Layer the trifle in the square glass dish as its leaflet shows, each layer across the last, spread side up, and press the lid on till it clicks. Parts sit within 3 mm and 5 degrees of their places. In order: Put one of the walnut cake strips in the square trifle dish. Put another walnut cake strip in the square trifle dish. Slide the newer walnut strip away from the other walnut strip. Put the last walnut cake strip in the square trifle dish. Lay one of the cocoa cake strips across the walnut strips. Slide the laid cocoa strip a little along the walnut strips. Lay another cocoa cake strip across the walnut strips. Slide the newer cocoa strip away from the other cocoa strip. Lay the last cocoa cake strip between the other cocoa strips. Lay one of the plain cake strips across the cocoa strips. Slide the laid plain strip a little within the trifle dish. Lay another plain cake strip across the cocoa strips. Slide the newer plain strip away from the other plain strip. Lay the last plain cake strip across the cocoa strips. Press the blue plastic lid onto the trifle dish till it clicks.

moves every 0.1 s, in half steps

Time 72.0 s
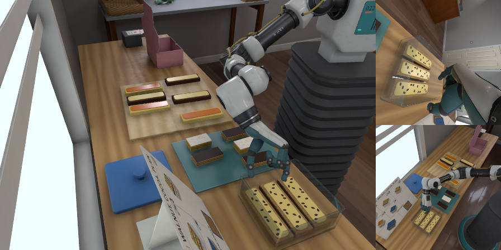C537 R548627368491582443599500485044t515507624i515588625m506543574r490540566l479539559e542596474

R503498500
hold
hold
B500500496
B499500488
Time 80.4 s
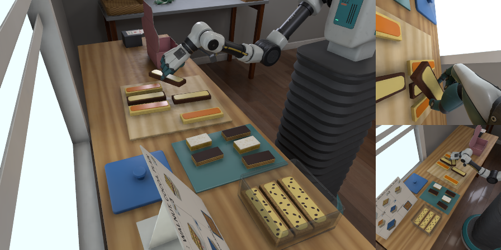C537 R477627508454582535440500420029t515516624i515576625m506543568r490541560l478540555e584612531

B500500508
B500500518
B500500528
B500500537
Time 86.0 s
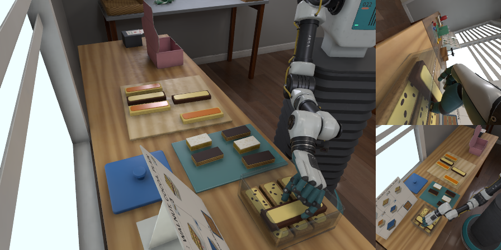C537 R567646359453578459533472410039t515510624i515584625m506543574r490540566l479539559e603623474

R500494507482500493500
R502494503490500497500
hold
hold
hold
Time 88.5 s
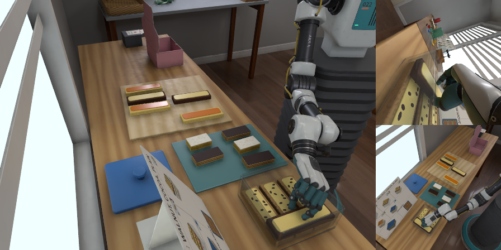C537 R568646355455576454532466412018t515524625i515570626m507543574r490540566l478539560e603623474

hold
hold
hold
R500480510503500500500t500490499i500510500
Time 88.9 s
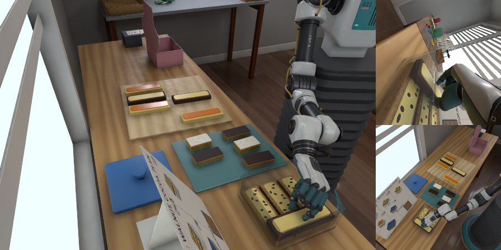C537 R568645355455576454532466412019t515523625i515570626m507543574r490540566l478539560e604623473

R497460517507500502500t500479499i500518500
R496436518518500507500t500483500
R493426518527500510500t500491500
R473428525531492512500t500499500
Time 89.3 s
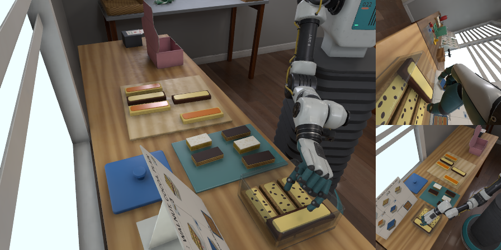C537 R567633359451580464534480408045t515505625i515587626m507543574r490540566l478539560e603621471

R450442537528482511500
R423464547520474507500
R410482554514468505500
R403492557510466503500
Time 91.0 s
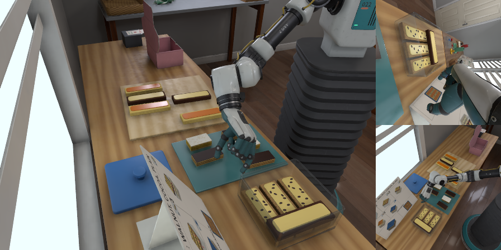C537 R526628382462582458574501433045t515506624i515588626m507543574r490540566l478539560e556604487

B489486467
B485481454
B481477442
B478474434
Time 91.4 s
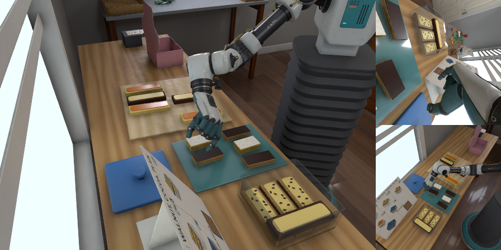C537 R502628407456582463565500424045t515506624i515588626m507543574r490540566l478539560e546604508

B475471428
B475471425
B475471425
B476472430
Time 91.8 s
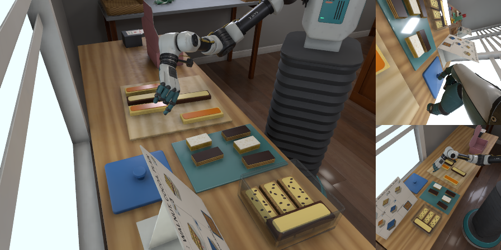C537 R471628457450582473547500412045t515506624i515588626m507543574r490540566l478539560e536604545

B478474435
B482478443
B485482453
B489487466
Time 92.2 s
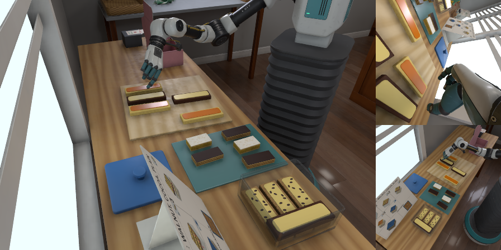C537 R455627500446582482531500405045t515506624i515588626m507543574r490540566l478539560e534604575

B494492480
hold
R501500494
hold
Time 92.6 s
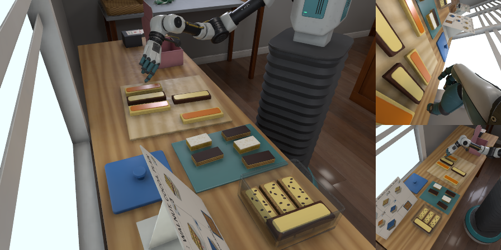C537 R453627508445582484528500404045t515506624i515588626m507543574r490540566l478539560e535604581

hold
hold
hold
hold
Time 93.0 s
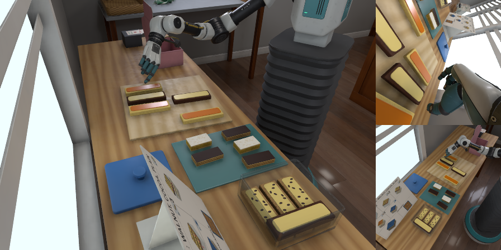C537 R453628508445582485528500404045t515506624i515588626m507543574r490540566l478539560e535604581

hold
hold
R503518500500500503500
R503542500498500504500
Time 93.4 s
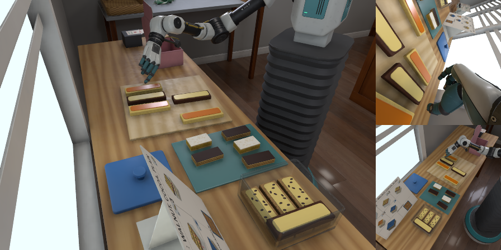C537 R453629508445582484528500404045t515506624i515588626m507543574r490540566l478539560e535604581

R504570502498500504500
R503580500498500504500
R503574500
R504554499500500503500
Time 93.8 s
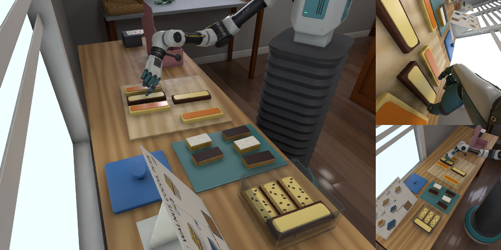C537 R453644508443581484528500404045t515506624i515588626m507543574r490540566l478539560e539609580

R504526499
hold
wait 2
R503496500
R503498500t500505500i500495500
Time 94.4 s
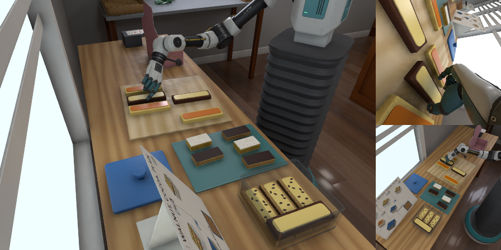C537 R453648508442580484528500404045t515506624i515588626m507543574r490540566l478539560e540610580

R503508500
R503518500
R503518500t500504500i500495500
R503510500t500504500i500495500
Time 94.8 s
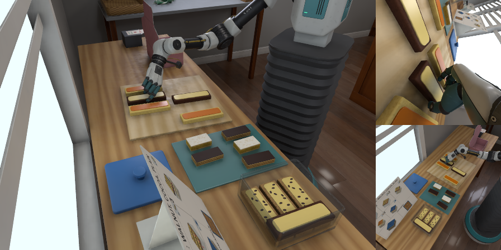C537 R453652508442580484528500404037t515511624i515582626m507543574r490540566l478539560e540611579

R503502500i500495500
Rt500503500i499500500
Ri500496500m500500499r500500499l501500499
Rt500503500i500495500m500500497r500500497l501500497
Rt501504500i501494500
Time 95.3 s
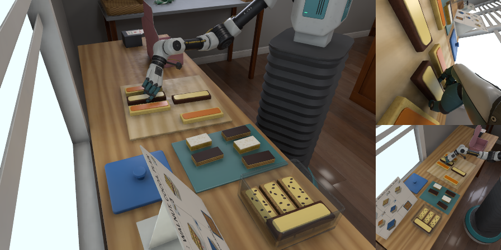C537 R453652508442580483528500404033t515513624i515579626m507543572r490540564l479539558e541611579

Ri501494499m500500497r500500497l500500497
Rt501505499m500500497r500501498l500501498
Rr500501498
Rm500501498r500501498l500501499
R503492500
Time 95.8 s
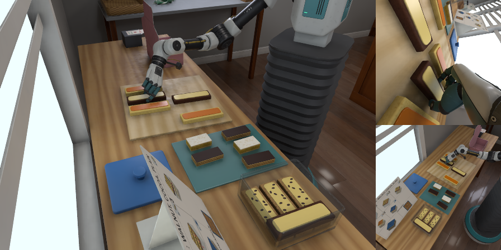C537 R453652508442580484528500404032t515514624i515577625m507544568r490541561l479540555e541611579

R503478500
R504456499
R506428495500502503500
R512408489500504503500
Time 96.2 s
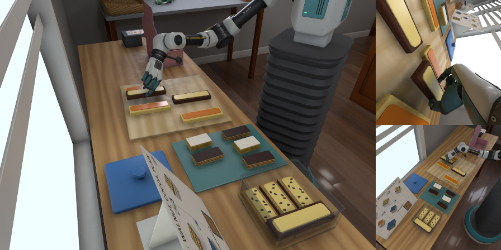C537 R453643508441579484527500404031t516515624i516577625m507544568r490541560l478540555e540610580

R525406467500510500500t499505500i500495500
R537418446500518500500
R550442423500526500500
R555462413500532500500
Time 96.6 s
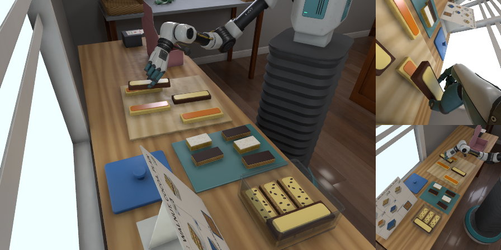C537 R461629496440580492513500401030t515515624i515576625m507544568r490541560l478540555e542612573

R559480407500534500500
R559490407500534500500
R559496412500532500500
R556496417501530502500
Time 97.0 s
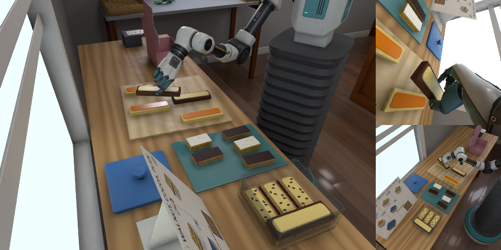C537 R470628480440580504492500400030t515515624i515576625m507544568r490541560l478540555e555617548

R546496431501524502500
R533494454501516502500
R516496478
hold
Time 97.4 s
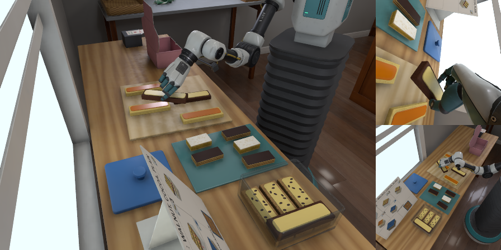C537 R477627470441580512480500402030t515516624i515576625m507544568r490541560l478540555e564616536

R503496500
hold
hold
R504496499 B501501503
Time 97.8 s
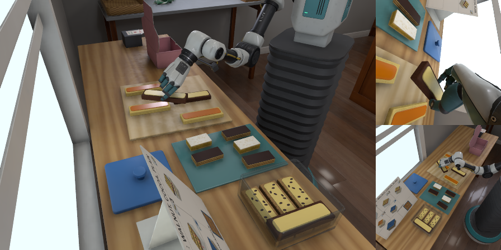C537 R477627470441580512480500402030t515516624i515576625m507544568r490541560l478540555e564616536

B503504513
Rt500505500i500495500 B505509527
B508514541
B510518552
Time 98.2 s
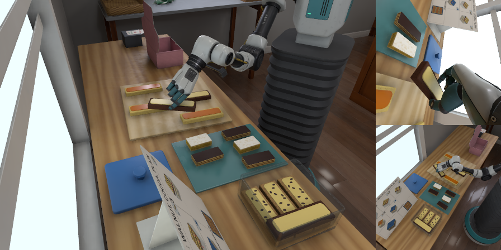C537 R487627451440580506490500401029t515516624i515576626m507544568r490541560l478540555e567616526

B512522562
B513525570
B514526574
B514526575
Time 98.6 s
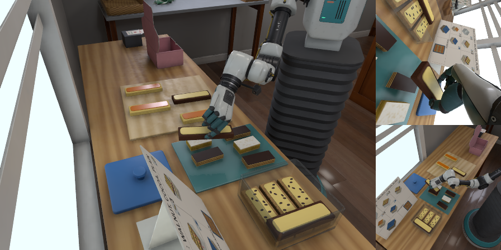C537 R517627410440580494511500401029t515516625i515575626m507544568r490541560l478540555e578616502

B513525572
B512523567
B511521561
B509517550
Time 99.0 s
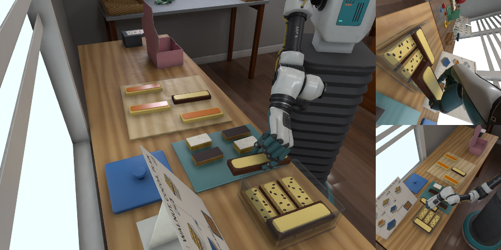C537 R551627380442580483529501404029t515516625i515575626m507544568r490541560l478540555e594616482

B507513538
B505508525
hold
hold
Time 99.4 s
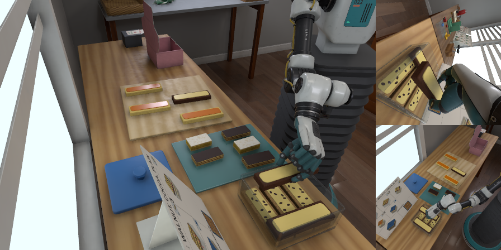C537 R563627372443580479535501406029t515516625i515575626m507544568r490541560l478540555e601616474

hold
hold
hold
hold
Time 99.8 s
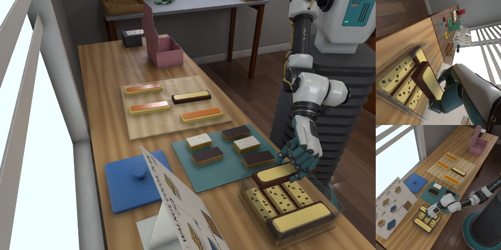C537 R562627373443580479535500406029t515516625i515575626m507544568r490541560l478540555e601616474

R504512499500502500500
R503530500
R501554502500502500500
R502566503
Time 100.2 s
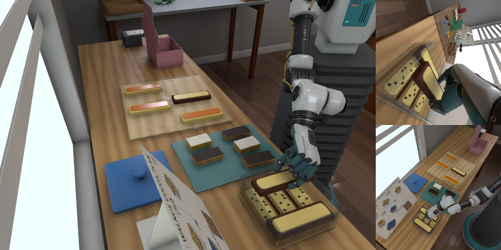C537 R562636372443580480534501406029t515516625i515575626m507544568r490541560l478540555e602617476

R502564503
R504552502
R502538503
R502526503
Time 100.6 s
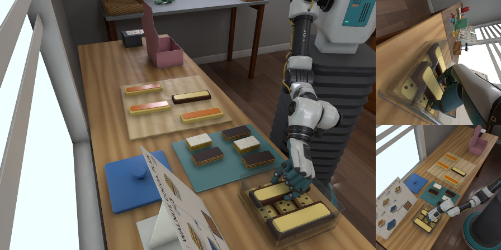C537 R562647373443580480534500406029t515516625i515575626m507544568r490541560l478540555e602620478

R501510502
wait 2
Rt500503499i501497499
Rt500501500i500499500
Rt500499500i500501500
Rt500497500i500503500
Rt500495500i500505500
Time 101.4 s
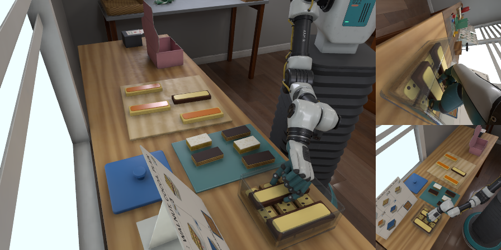C537 R562648373443580480534500406031t515515624i515576626m507544568r490541560l478540555e602620479

Rt500492500i500509500m500500503r500500502l500500502
Rt500496500i500506500m500499504
Rt500499500m500499505
Rr500500502l500500502
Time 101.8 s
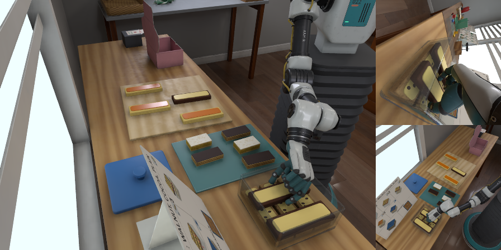C537 R562648373443580480534500406040t515509624i515584626m507543573r490541563l478540557e602620479

Ri500499500
Rr500500502
R503496500507500502500m500500501r500500502l500499501
R504494499514500505500
R505490496520500507500r500499501l501499501
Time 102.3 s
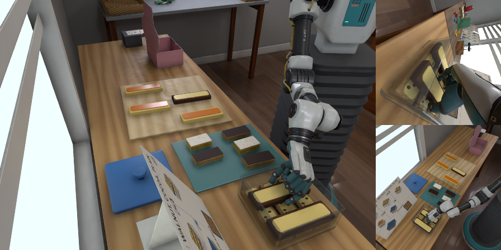C537 R562647372442580483534505406039t515509624i515584626m507543574r490541565l478540559e603618477

R505490496527500510500
R506488495531500512500
R508490497531500512500
R506490498524500509500
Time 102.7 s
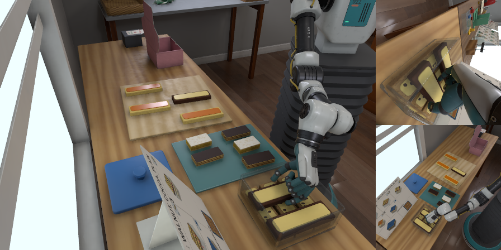C537 R563646372436577500533526409039t515509624i515584626m507543574r490540566l479539560e605611468

R504492499516500505500
hold
R501494502503500500500
hold
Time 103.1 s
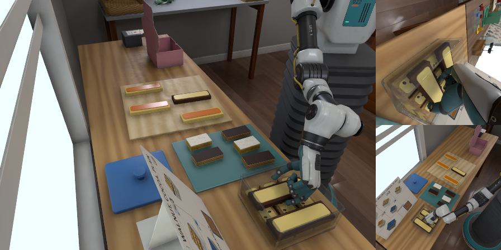C537 R563646372434575505532534412039t515509624i515584626m507543574r490540566l479539560e606607465

hold
hold
R502496506t500511500i500490500
R500496510i500489500
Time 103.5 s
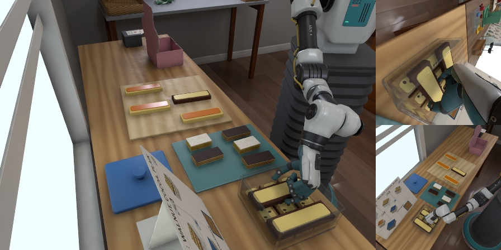C537 R563646372435575505532534412032t515515625i515579626m507543574r490540566l479539560e606607465

R498498511t500511500i500488500
R498498511t500499499i500499499
R498498511t500502500i500496499m500500498r500501498l500500498
R498496511t500504500i500494499m500500497r500500497l500500497
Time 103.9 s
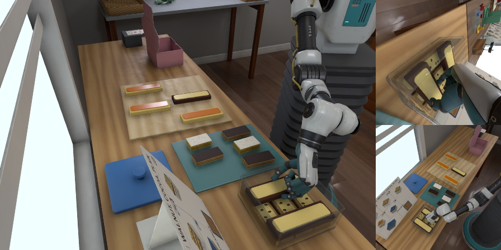C537 R562646374434575505532534412023t515520624i515572625m507543573r490540565l479539558e605609466

R498496511m500500497
R498496511t500504499m500500497r500500497l500501498
Rt500504499i500496499m500500497l500501498
Rt500499500i500502500m499500502r500500502l500500502
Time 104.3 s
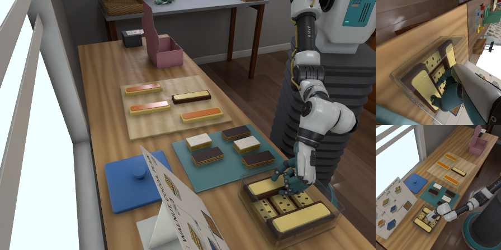C537 R561646376435575505532534412014t515526624i515566625m507543569r490540561l479540556e605611468

Rt500499501i500504501m499500502r499501504l500500502
Ri500504501m500500502
Ri500501500m500500502r500500502l500500502
hold
Rm500500502
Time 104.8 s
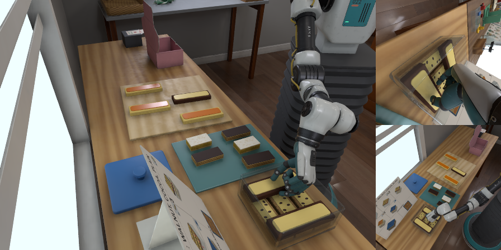C537 R561646376434575505532534412018t515524625i515570625m506543573r490540566l478540559e605610468

R504488499498498501500t500488500i500511500m500501501
R507472492497498500500t500482500i500517500
R508452487490500497500
R508432487478500494500
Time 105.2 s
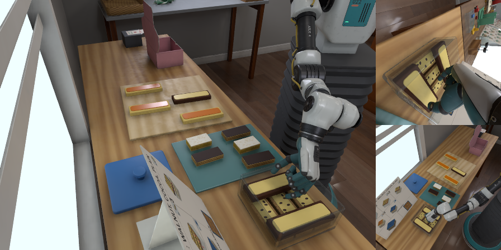C537 R562640373435576501533529410042t515508625i515586625m506544574r490540566l478540559e605609467

R506428501472496489500
R505434521472490489500i500501500
R504450546477482489500
R508470571483474490500
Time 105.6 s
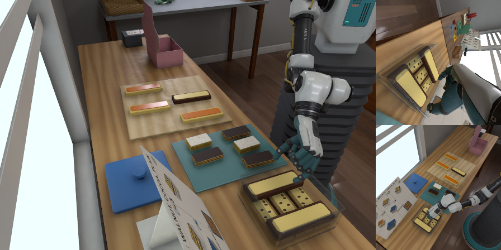C537 R563628378442580482542510410045t515506625i515587625m506544574r490540566l478540559e602616474

R506486590490468493500
R507494597494466492500
R504496594497466492500
R506498592497466492500
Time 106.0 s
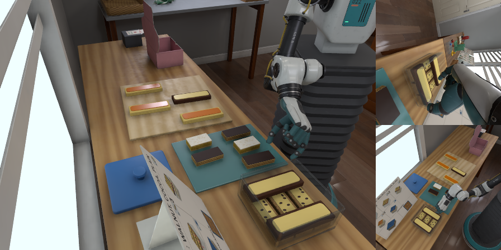C537 R565627396452581465563503422045t515506625i515587625m506544574r490540566l478540559e589625493

R506500580498470494500
R505500561499476496500
R504498536499486496500
R503498515500494497500
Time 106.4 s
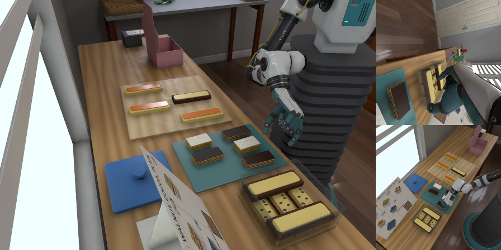C537 R566627407460581457573500432045t515506625i515587625m506544574r490540566l478540559e573625509

hold
hold
hold
hold
hold
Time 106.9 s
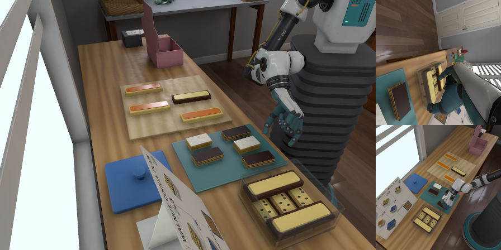C537 R566627407461582458573500432045t515506625i515587625m506544574r490540566l478540559e572624510

R500498500
hold
hold
hold
B499499497
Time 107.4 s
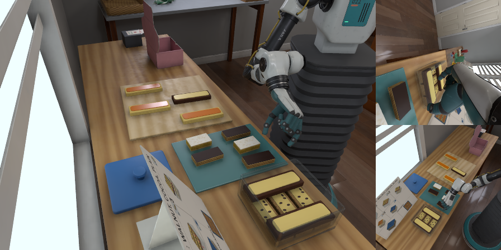C537 R565627407461582458573500432045t515506625i515587625m506544574r490540566l478540559e572624510

B495496487
B489491473
B484487460
B479484448
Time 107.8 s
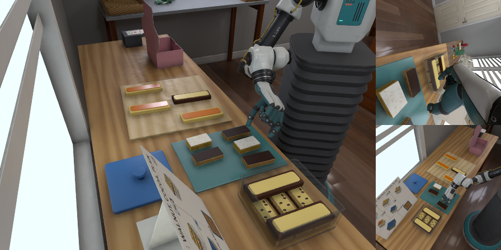C537 R551628421457582462567500426045t515506625i515587625m506544574r490540566l478540559e567624521

B475481438
B472478431
B471478427
B470478425
